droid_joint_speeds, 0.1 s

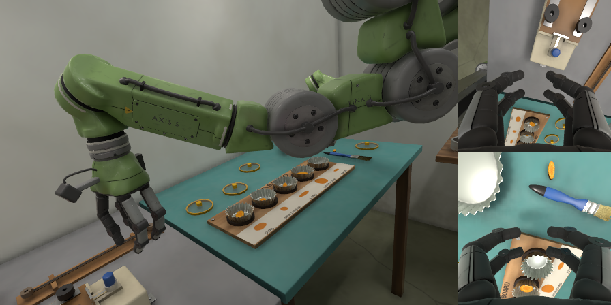R joints 12 -21 63 66 127 135 -83, 460 -292 64, 2 -5 -100, -94 -33 0, 37, tips 18 -27 131, 18 26 131, -18 26 131, -18 -26 131. L joints 51 -18 87 46 116 153 -99, 341 515 166, 0 0 -100, 96 27 0, 34, tips 19 26 147, 18 -25 147, -18 -25 147, -18 25 146. Torso joints 704. Base. Camera -82 623 413, 74 -60 -30, -66 -74 -15

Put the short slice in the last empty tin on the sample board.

[0.55, 0.42, -0.14, -0.35, 0.14, -0.17, -0.42, 0.70, 0.000, 0.000, 0.000, 0.000, 0.000, 0.000, 0.000, 0.000, 0.000, 0.000, 0.000, 0.000, 0.00, 0.00, 0.00, 0.00, 0.00, 0.00, 0.00, 0.72, 0.000, 0.000, 0.000, 0.000, 0.000, 0.000, 0.000, 0.000, 0.000, 0.000, 0.000, 0.000, 0.000, 0.000, 0.000, 0.00]
